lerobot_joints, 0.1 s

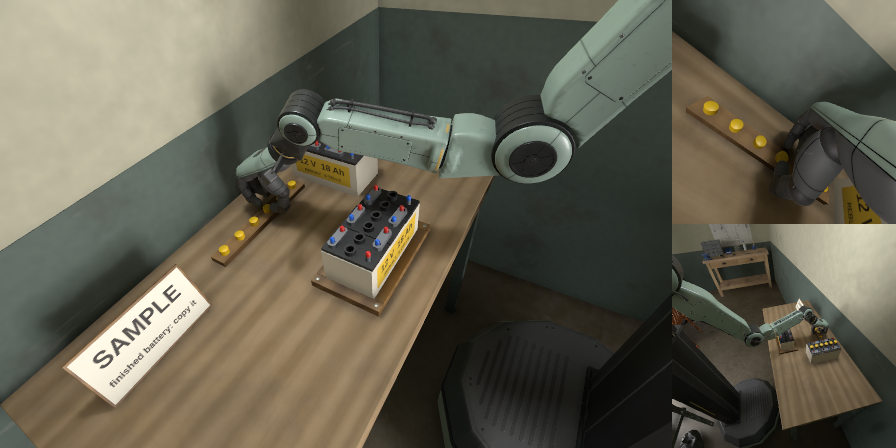R joints -16 22 77 -10 -63 17, 716 164 17, 1 0 -100, 100 1 1, 13, tips 22 34 129, 24 79 131, 8 52 89, -13 48 79. Torso joints 678. Base. Camera 239 571 539, 42 -58 -70, -85 -52 -9
{"j1.pos": -15.6, "j2.pos": 22.3, "j3.pos": 76.6, "j4.pos": -10.1, "j5.pos": -62.9, "j6.pos": 16.8, "grip.pos": 11, "thumb_x.pos": 22.4, "thumb_y.pos": 33.7, "thumb_z.pos": 128.9, "index_x.pos": 23.5, "index_y.pos": 78.6, "index_z.pos": 130.9, "middle_x.pos": 8.1, "middle_y.pos": 52.3, "middle_z.pos": 89.1, "ring_x.pos": -13.3, "ring_y.pos": 48.1, "ring_z.pos": 79.2, "t1.pos": 677.8, "forward.pos": 0.0, "left.pos": 0.0, "turn_left.pos": 0.0}

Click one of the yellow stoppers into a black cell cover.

{"j1.pos": -15.6, "j2.pos": 22.2, "j3.pos": 76.7, "j4.pos": -10.1, "j5.pos": -62.9, "j6.pos": 16.8, "grip.pos": 6, "thumb_x.pos": 22.4, "thumb_y.pos": 37.8, "thumb_z.pos": 128.9, "index_x.pos": 24.0, "index_y.pos": 73.5, "index_z.pos": 130.9, "middle_x.pos": 7.4, "middle_y.pos": 52.5, "middle_z.pos": 89.0, "ring_x.pos": -13.3, "ring_y.pos": 48.1, "ring_z.pos": 79.3, "t1.pos": 677.8, "forward.pos": 0.1, "left.pos": 0.0, "turn_left.pos": 0.0}
